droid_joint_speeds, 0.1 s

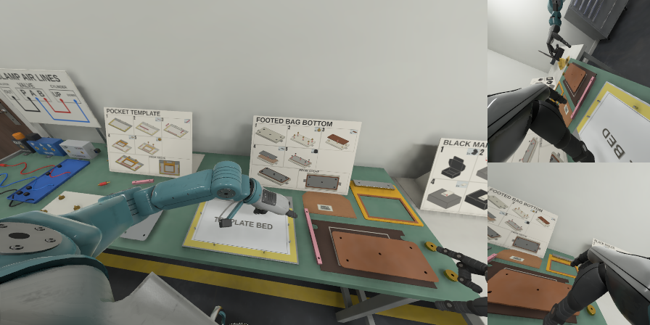R joints -17 53 11 128 48 -36 32, 440 -305 121, 36 40 -84, 92 -2 38, 72, tips 15 -12 123, 15 105 124, 6 44 74. L joints 38 41 -47 129 46 -65 -14, 423 85 110, 35 -2 -93, -28 95 -12, 72, tips 16 12 123, 16 -106 124, 7 -44 74. Torso joints 340. Base. Head 28 41. Camera 132 40 554, 67 36 -65, 47 -88 0

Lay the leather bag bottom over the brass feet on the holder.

[0.16, 0.22, -0.10, -0.12, 0.21, -0.01, -0.03, 0.31, 0.001, 0.037, 0.009, 0.001, -0.102, 0.015, 0.000, 0.000, 0.000, -0.14, -0.25, 0.13, 0.10, -0.49, -0.22, 0.76, 0.30, 0.000, -0.035, 0.007, -0.001, 0.087, 0.015, 0.000, 0.000, 0.000, 0.000, 0.000, 0.000, 0.00, 0.00, 0.00]
